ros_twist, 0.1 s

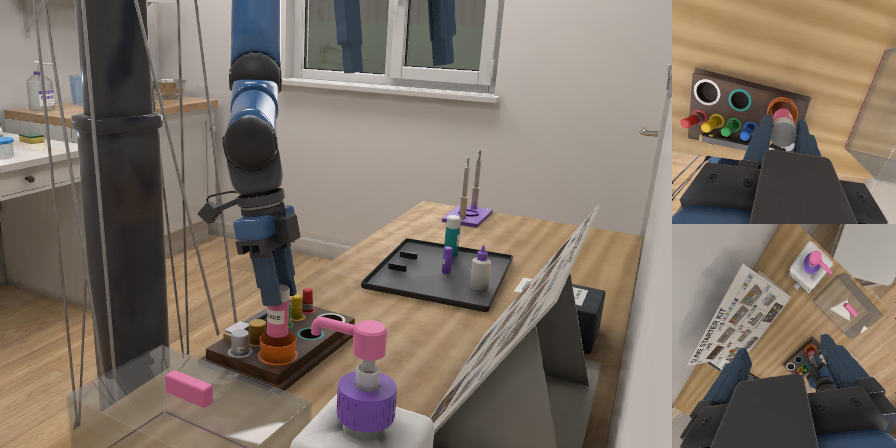R 731 -84 483, 15 3 -99, -36 -93 -8, 94. L 497 -53 130, 21 8 -98, 34 -94 0, 32. Base. Camera 1193 -606 517, -69 66 -30, 68 73 4

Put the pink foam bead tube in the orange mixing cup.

right_twist: {linear: {x: 0.000, y: 0.000, z: 0.000}, angular: {x: 0.00, y: 0.00, z: 0.00}}
right_gripper: {position: 0.094}
left_twist: {linear: {x: -0.001, y: -0.007, z: -0.027}, angular: {x: 0.00, y: 0.00, z: 0.00}}
left_gripper: {position: 0.027}
cmd_vel: {linear: {x: 0.000, y: 0.000}, angular: {z: 0.00}}
